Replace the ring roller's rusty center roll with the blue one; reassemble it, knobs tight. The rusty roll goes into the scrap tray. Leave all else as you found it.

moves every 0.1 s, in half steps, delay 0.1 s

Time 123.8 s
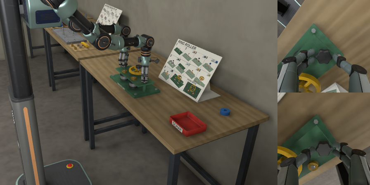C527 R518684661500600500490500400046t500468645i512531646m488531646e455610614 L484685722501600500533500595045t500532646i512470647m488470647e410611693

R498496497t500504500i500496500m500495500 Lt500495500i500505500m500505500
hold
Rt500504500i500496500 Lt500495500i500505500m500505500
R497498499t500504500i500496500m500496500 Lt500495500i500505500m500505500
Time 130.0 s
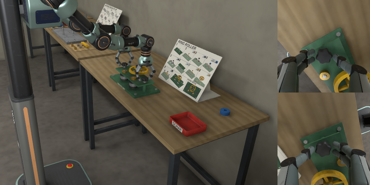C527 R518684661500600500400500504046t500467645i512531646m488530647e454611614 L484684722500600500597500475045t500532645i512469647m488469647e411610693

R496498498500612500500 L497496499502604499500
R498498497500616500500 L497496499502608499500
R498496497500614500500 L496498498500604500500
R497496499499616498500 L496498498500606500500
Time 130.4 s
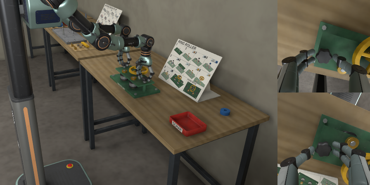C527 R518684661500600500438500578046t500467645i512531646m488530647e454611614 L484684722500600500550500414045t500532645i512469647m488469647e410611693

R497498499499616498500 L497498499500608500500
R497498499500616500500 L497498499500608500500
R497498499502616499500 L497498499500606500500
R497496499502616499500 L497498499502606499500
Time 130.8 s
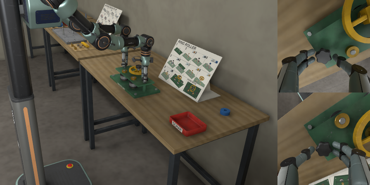C527 R518684661500600500510500599046t500467645i512531646m488530647e454611614 L484684722500600500482500402045t500532645i512469647m488469647e410610693

R496498498500614500500 L497496499502606499500
R498498497500616500500 L496496498500606500500
R499498498500614500500 L496498498500606500500
R497496499500612500500 L497498499501604502500
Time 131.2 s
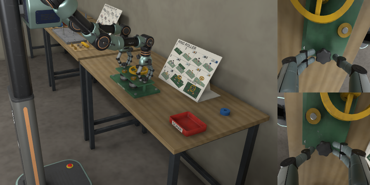C527 R518684661500600500583500556046t500467645i512531646m488530647e454611614 L484684722501600500417500445045t500532645i512469647m488469647e410611693

R497496499500616500500 L497498499501606502500
R497498499502616499500 L499496498500606500500
R498498497501614497500 L497496499500606500500
R496496498500614500500 L497498499502606499500
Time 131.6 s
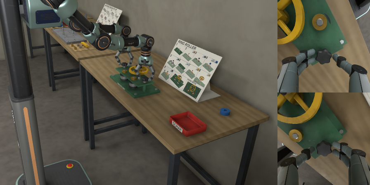C527 R518684661500600500596500473046t500467645i512531646m488530647e454611614 L484684722500600500402500522045t500532645i512469647m488469647e411610693

R496496500500614500500 L496498498502606499500
R497498499500612500500 L496498498500604500500
R496498498500612500500 L497498499500604500500
R498498497500616500500 L497498499500606500500
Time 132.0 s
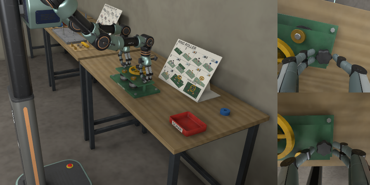C527 R517684661500600500542500409046t500467645i512531646m488530647e454611614 L484684722501600500448500586045t500532645i512469647m488469647e410611693

R499498498500590500500 L497496499500608500500
R499498498500542500500 L497496499501606502500
L497498499502582499500
L498498497500538500500
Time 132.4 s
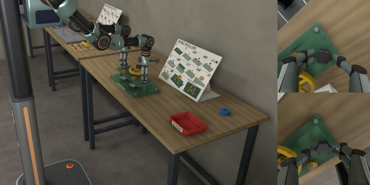C527 R518684661500600500491500400046t500467645i512531646m488530647e455611614 L484684722500600500525500597045t500532645i512469647m488469647e411610693

hold
L497496499
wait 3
R497496499
hold
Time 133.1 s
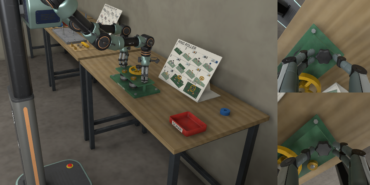C527 R518684661500600500491500400046t500467645i512531646m488530647e455611614 L484684722500600500534500594045t500532645i512469647m488469647e411610693

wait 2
Rt500505500i500496500m500494500 Lt500495500i500505500m500505500
hold
Rt500505500i500496500 Lt500495500i500505500m500505500
Rt500505500i500496500m500494500 Lt500495500i500505500m500505500
Rt500505500i500496500m500494500 Lt500495500i500505500m500505500
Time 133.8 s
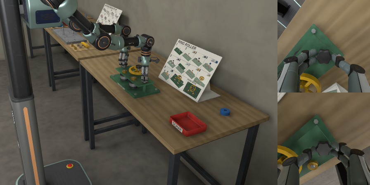C527 R518684661500600500491500400037t500472645i512527646m488525647e455610614 L484684722500600500533500594036t500527645i512474647m488474647e411610693

Rt500501500i500496501m500499500 L499496498t500501500i500505500m500505500
Rt500501499i500500501m500498499 Lt500495499i500504499m500504499
Rt500511497i500494498m500491497 Lt500485495i500510497m500510497
Rt500520493i500487495m500484495 L498498501t500475490i500516494m500516494
Rt500526490i500482494m500479493 Lt500475489i500518493m500518493
R497496499500474500500i500482494 L497496499502476499500t500475490i500519493m500519493
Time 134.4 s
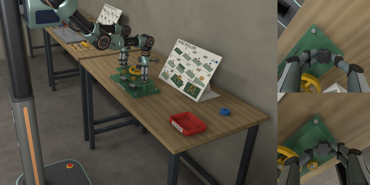C527 R518684661500600500491500400031t500475645i512524646m488523647e455610614 L484684722500600500534500594030t500525645i512477647m488477647e411610693

R497496499500428500500m500479493 L497496499502432499500
R499496498502396499500 L499496498499404498500
R497496499502386499500 L497496499499396498500
R497496499500386500500 L497496499500394500500
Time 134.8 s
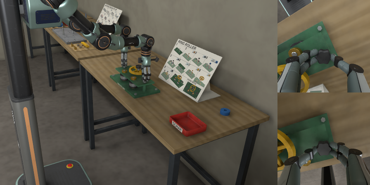C527 R518684661500600500537500407030t500476645i512524646m488523647e455610614 L484684722500600500491500600030t500524645i512477646m488477646e411610693

R497496499500388500500 L497496499500396500500
R497496499500384500500 L497496499500394500500
R497496499500386500500 L497496499500396500500
R496496500500386500500 L497496499500394500500
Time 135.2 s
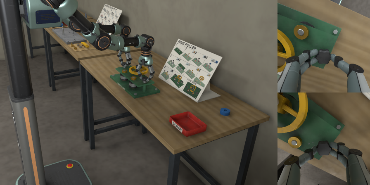C527 R518684661500600500598500479030t500476645i512524646m488523647e454610614 L484684722500600500416500555030t500524645i512477646m488477646e411610693

R496496500500384500500 L497496499500392500500
R496496500501388502500 L497496499500396500500
R496496500501386502500 L496496500500396500500
R496496500500386500500 L496496500500394500500
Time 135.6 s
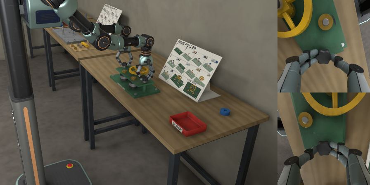C527 R518684661500600500585500552030t500476645i512524646m488523647e454611614 L484684722500600500401500486030t500524645i512477646m488477646e411610693

R496496500500386500500 L496496500500394500500
R495496499500386500500 L496496500500396500500
R495496499500384500500 L496496500499392498500
R495496499498384501500 L496496500499392498500
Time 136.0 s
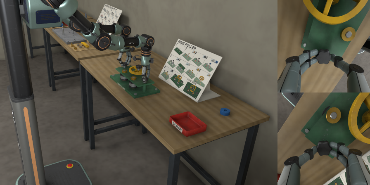C527 R518684661500600500515500599030t500476645i512524646m488523647e454611614 L484684722500600500440500420030t500524645i512477646m488477646e411610693

R495496499498386501500 L496496500500394500500
R495496499500386500500 L495496499500394500500
R494496497500386500500 L495496499500396500500
R494496497500388500500 L496496498500396500500
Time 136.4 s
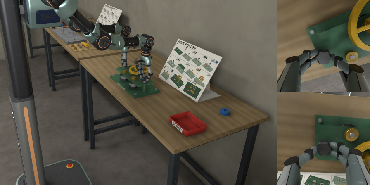C527 R518684661500600500433500574030t500476645i512523646m488523647e454611614 L484684722500600500519500402030t500524645i512477646m488477646e410611693

R494496497500384500500 L496496498500392500500
R495496496500384500500 L496496498499392498500
R495496496499384498500 L496496498499392498500
R496496498499412498500 L496496498499396498500
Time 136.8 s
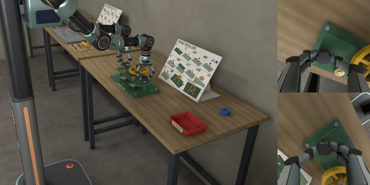C527 R518684661500600501401500487030t500476645i512523646m488523647e454611614 L484684722500600500588500453030t500524645i512477646m488477646e410611693

R496496498498456501500 L496496498500394500500
R498496497500490500500 L496496498500420500500
L496496498500460500500
hold
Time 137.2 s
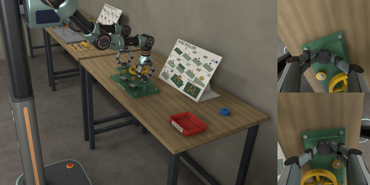C527 R518684661500600500409500458030t500476645i512523646m488523647e454611614 L484684722500600500599500515030t500524645i512477646m488477646e411610693

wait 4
L498494497
hold
hold
Rt500513496i500490497m500489497 Lt500487496i500510497m500510497
Rt500499500i500499500m500499500 Lt500501500i500501500m500501500
Rt500499500i500501500m500501500 Lt500501500i500499500m500499500
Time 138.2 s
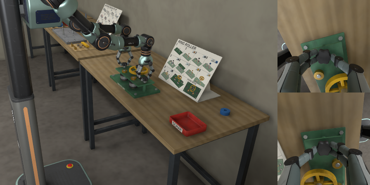C527 R518684661500600500409500458032t500475645i512524646m488523647e454611614 L484684722500600500598500519032t500525645i512476647m488476646e411610693

Rt500498500i500503500m500503500 L498496497t500502500i500497500m500497500
R498498497t500497500i500504500m500504500 Lt500503500i500496500m500496500
Rt500495500i500506500m500507500 Lt500505500i500494500m500494500
Ri500504500
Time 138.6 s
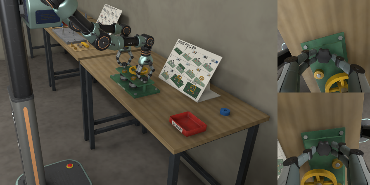C527 R518684661500600500409500458038t500472646i512527647m488527647e454611614 L484684722500600500598500519038t500528645i512473647m488473647e411610693

Rm500503500
R496498500i500501500
hold
R497498499500526500500 L497498499500524500500
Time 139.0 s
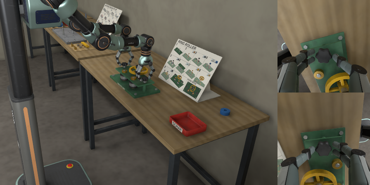C527 R518684661500600500409500458045t500468646i512530647m488531647e454611614 L484684722500600500598500519045t500532645i512469647m488469647e411610693

R497498499500572500500 L497498499500572500500
R497496499500602500500 L497496499500604500500
R497496499500610500500 L496496498500612500500
R498496497500614500500 L496498498500614500500
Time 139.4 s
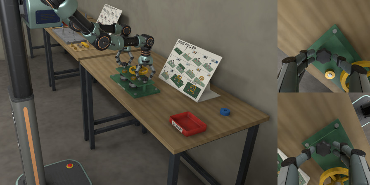C527 R518684661500600500401500514045t500468646i512531647m488531647e454611614 L484684722500600500593500462045t500532645i512469647m488469647e411610693

R496498498500614500500 L496498498500614500500
R496498498500616500500 L497496499500614500500
R497498499500616500500 L497498499500616500500
R499498498500616500500 L497498499500616500500
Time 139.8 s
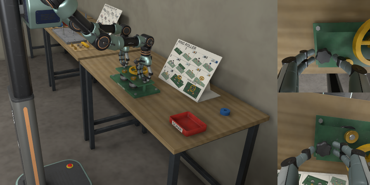C527 R518684661500600500447500585045t500468646i512531647m488531647e454611614 L484684722500600500531500405045t500532645i512469647m488469647e411610693

R499496498500614500500 L497496499500614500500
R497496499500614500500 L497496499500614500500
R497496499500614500500 L496498498499614498500
R496498498499614498500 L496498498499614498500
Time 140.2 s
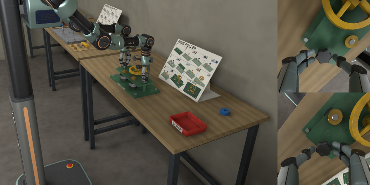C527 R518684661500600500531500595045t500468646i512531647m488531647e455610614 L484684722500600500447500415045t500532645i512469647m488469647e411610693

R498498497499614498500 L497498499502614499500
R497498499502612499500 L497498499503612501500
R497496499502614499500 L497498499501614502500
R496498498500616500500 L497498499500616500500
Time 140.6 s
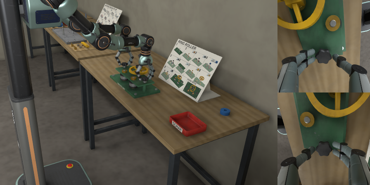C527 R518684661500600500593500538045t500468646i512531647m488531647e454611614 L484684722500600501401500485045t500532645i512469647m488469647e410611693

R497498499500616500500 L497496499500616500500
R497496499500612500500 L496496498500612500500
R497496499500614500500 L496498498500614500500
R499498498500614500500 L497498499500614500500
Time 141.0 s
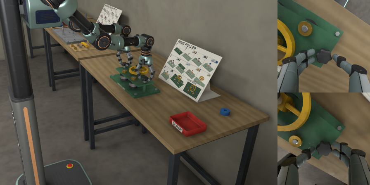C527 R518684661500600500588500453045t500468646i512531647m488531647e454610614 L484684722500600500425500567045t500532645i512469647m488469647e410611693

R498498497499614498500 L497498499502614499500
R498498497499614498500 L497498499502614499500
R497498499502612499500 L496498498501612502500
R497496499502586499500 L497496499501586502500
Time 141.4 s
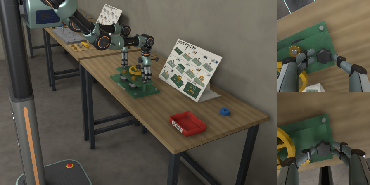C527 R518684661500600500520500402045t500468646i512531647m488531647e454610614 L484684722501600500503500600045t500532645i512469647m488469647e410611693

R496496498500542500500 L499496498500542500500
R496498498
R497498499
hold
hold
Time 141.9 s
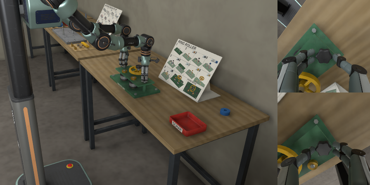C527 R518684661500600500491500400045t500468646i512531647m488531647e454611614 L484684722500600500532500595045t500532645i512469647m488469647e411610693

hold
L497498499
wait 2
Rt500504500i500496500m500495499 L497498499t500496500i500505500m500504500
Rt500505500i500495500m500494499 Lt500495500m500505500
Rt500505500i500495500m500494500 Lt500495500i500505500m500505500
Rt500505500i500495500m500495500 Lt500495500i500505500m500505500
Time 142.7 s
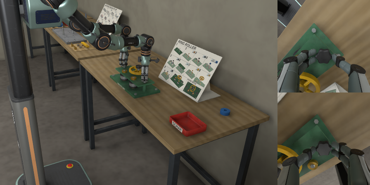C527 R518684661500600500492500400038t500472646i512527647m488527646e454611614 L484684722500600500532500595038t500528645i512473647m488473647e411610693

Rt500505500i500495500m500495500 Lt500495500i500505500m500505500
Rt500501500i500499500m500499500 Lt500501500i500505500m500505500
Rt500509497i500493498m500493498 Lt500495499i500504499m500504499
Rt500519493i500486496m500486496 Lt500485495i500511496m500510496
Rt500525489i500481493m500481493 Lt500476491i500517494m500516494
Lt500475490i500518494m500518494
R499496498500492500500t500524490i500481493m500481493 L497496499500492500500t500475490i500519493m500519494
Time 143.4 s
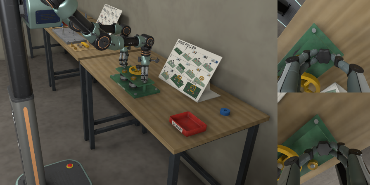C527 R518684661500600500492500400030t500476645i512524646m488523646e454611614 L484684722500600500532500595030t500524645i512477647m488477646e411610693

R499496498500456500500i500481494 L497496499500452500500
R499496498500414500500 L497496499500410500500
R497496499502396499500 L497496499500390500500
R497496499502394499500 L497496499500386500500
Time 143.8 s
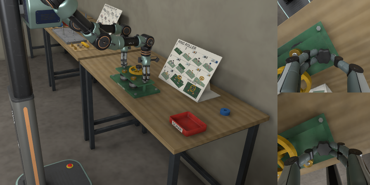C527 R518684661500600499525500403030t500476645i512523646m488523646e455610614 L484684722500600500496500600030t500524645i512477646m488477646e411610693

R497494499500394500500 L496494498502388499500
R497494499500392500500 L496494498502386499500
R497494499500392500500 L497494499499386498500
R497494499500394500500 L496494498499386498500
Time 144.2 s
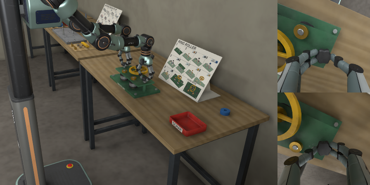C527 R518684661500600500588500452030t500476645i512524646m488523646e454611614 L484684722500600501422500562030t500524645i512477646m488477646e411610693

R497494499500392500500 L496494498499384498500
R496494500501392502500 L496494498500386500500
R496494500501394502500 L497494499500388500500
R496494500500394500500 L497494499499386498500
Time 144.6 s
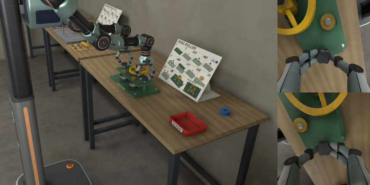C527 R518684661500600500595500531030t500476645i512524646m488523646e454611614 L484684722500600500402500480030t500524645i512477646m488477646e410611693

R496492500500396500500 L496492498499388498500
R496492500500392500500 L497492499499384498500
R496492500500392500500 L497492499500384500500
R495492499500394500500 L496492498500388500500
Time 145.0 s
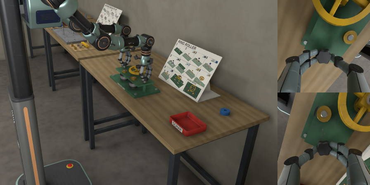C527 R518684661500600500542500591030t500476645i512523646m488523646e454611614 L484684722500600500453500412030t500524645i512477646m488477646e410611693

R495492499500394500500 L497492499499388498500
R495492499498396501500 L497492499499390498500
R494496497498410501500 L496496498500406500500
R496498498500430500500 L497498499500428500500
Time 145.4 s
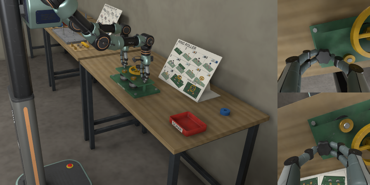C527 R518683661500600500464500593030t500476645i512524646m488523646e454611614 L484683722501600500535500406030t500524645i512477646m488477646e410611693

R496500498500456500500 L497498499500454500500
R496498498500474500500 L496498498500474500500
R496498498500488500500 L496498498500490500500
R496498498
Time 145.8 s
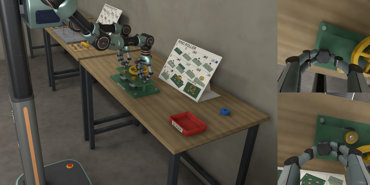C527 R518683661500600500432500573030t500476645i512523646m488523646e454611614 L484683722500600500568500427030t500524645i512477646m488477646e410611693

hold
hold
R496480498 L497482499
R497466495498506501500 L494468501500504500500
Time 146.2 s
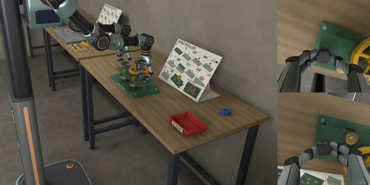C527 R518682661500600500431500572030t500476645i512524646m488523646e454611614 L484683722500600500569500428030t500524645i512477646m488477646e410611693

R499466487500532500500 L478470510500524500500
R503474477500560500500 L459484521500548500500
R503494468500576500500 L447510532500566500500
R503510466500582500500 L441536538500578500500
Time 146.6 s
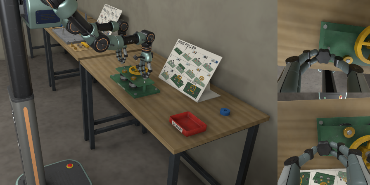C527 R518677657500600500457500590030t500476645i512524646m488523646e453613612 L479679725501600500549500413030t500524645i512477646m488477646e406614692

R504520468500584500500 L439548542500582500500
R506522467500586500500 L438550540500582500500
R504524463500586500500 L445552536502572499500
R503522466502586499500 L456552528502558499500
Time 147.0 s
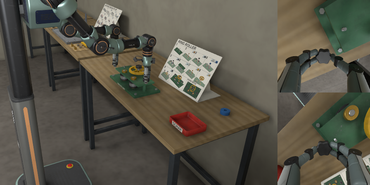C527 R520682650500600500520500598030t500476645i512524646m488523646e453615607 L466690734500600500489500401030t500524645i512477646m488477646e396620697

R505520465502586499500 L471548514500536500500
R505522465500586500500 L487542505500514500500
R505522465500586500500 L497532499
R505524465500588500500 L499524498
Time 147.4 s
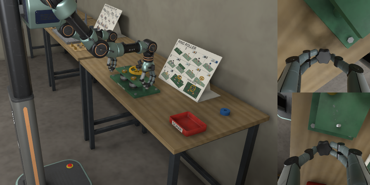C527 R521687643500600500576500565030t500476645i512524646m488523646e453617602 L461700738500600500467500405030t500524645i512477646m488477646e393621700

R505530465500586500500 L499512498
R503538468500580500500 L499502498
R501544477499556498500
R499542489499526498500
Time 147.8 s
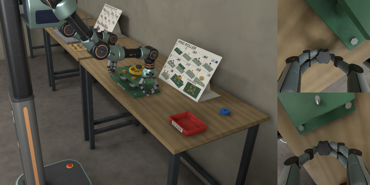C527 R523695635500600500600500509030t500476645i512524646m488523646e454618598 L461703738500600500468500405030t500524645i512477646m488477646e394620701

R498534497500510500500
R499524498
R497512499 L497498499
R497504499
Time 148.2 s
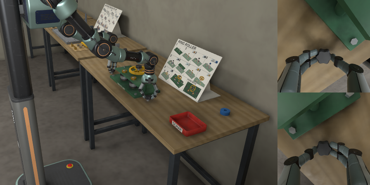C527 R523703635500600500600500502030t500476645i512524646m488523646e457616599 L461703738501600500468500405030t500524645i512477646m488477646e394620701

hold
hold
hold
hold
hold
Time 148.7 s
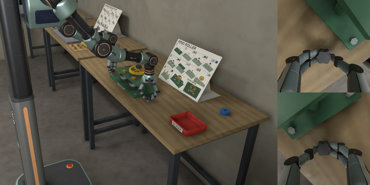C527 R523703635500600500600500502030t500476645i512524646m488523646e457616599 L461703738501600500468500405030t500524645i512477646m488477646e394620701

Rt500512496i500490497m500490497 Lt500487496i500510497m500510497
Rt500500499i500499500m500499500 Lt500501500i500501500m500501500
Rt500499500i500501500m500501500 Lt500501500i500499500m500499500
Rt500498500i500503500m500503500 Lt500502500i500497500m500497500
Rt500497500i500504500m500504500 Lt500503500i500496500m500496500
Rt500492500i500508500m500508500 Lt500507500i500492500m500492500
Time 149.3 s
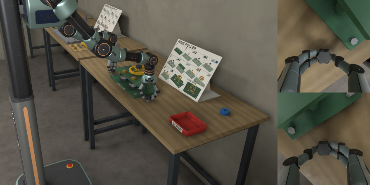C527 R523703635500600500600500502035t500473645i512526647m488526646e457616599 L461703738500600500468500405035t500527645i512474647m488474647e394620701

Rt500490500i500509500m500510500 Lt500510500i500490500m500490500
hold
Ri500504500 Lt500504500i500496500
hold
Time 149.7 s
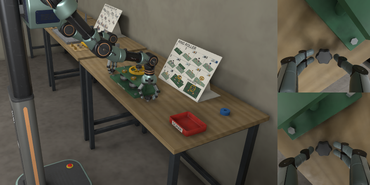C527 R523703635500600500600500502053t500464645i512534647m488534646e457616599 L461703738501600500468500405053t500536645i512466647m488466647e394620701

R499486498 L497488499
R497464499 L497468499
R492448493500504500500 L496456498
R482438485500512500500 L494454497500502500500
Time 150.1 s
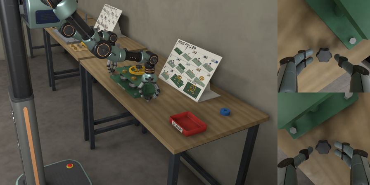C527 R523698635500600500600500502056t500463645i512535647m488536646e454619597 L461699738501600500468500405055t500537645i512465647m488464647e392622700

R468442468500526500500 L478454490500504500500
R444454447500544500500 L451446479500508500500
R428468430500556500500 L428448470501514502500
R422472425500562500500 L410452464501516502500
